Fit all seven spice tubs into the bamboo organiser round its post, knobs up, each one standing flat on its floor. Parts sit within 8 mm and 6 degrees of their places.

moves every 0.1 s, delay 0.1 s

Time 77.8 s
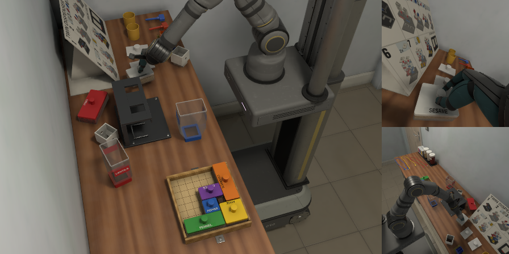C550 R450753536461592499496500600005t513527604i513552605m506537556e530657523

R504437487500497500500
R506439481500493500500
R509444472500490500500
R512451464500488500500
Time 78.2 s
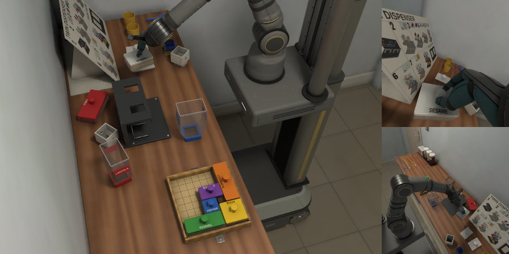C550 R452728529461592496489500599005t513527604i513552605m506537556e543651524

R515461454500486500500
R518470448500485500500
R519481443500483500500
R520489441500482500500
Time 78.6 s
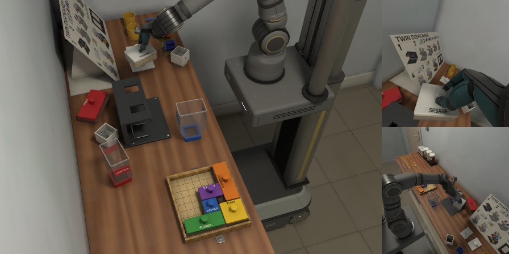C550 R458717514462592490474500597005t513527604i513552605m506537556e553649524

R520497440500481500500
R520502440500481500500
R519505440499480500500
R519506440499480500500
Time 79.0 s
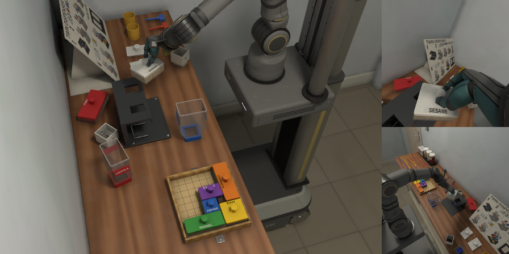C550 R465716492465592482453499588005t513527604i513552605m506537556e556649523

R520506440499479500500t502506498
R520505440500479501500
R520505440500479501500
R519505440500479501500
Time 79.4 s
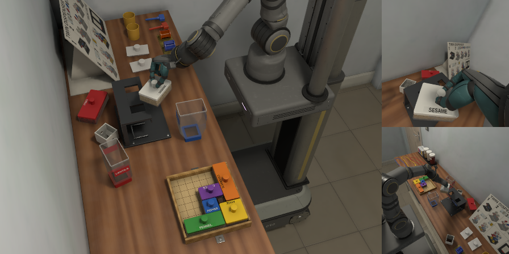C550 R473718470470592474432499573004t514527604i513552605m506537556e554649520

R519506440499479500500
R519506440499479500500
R520506440500480500500
R520507440500481500500
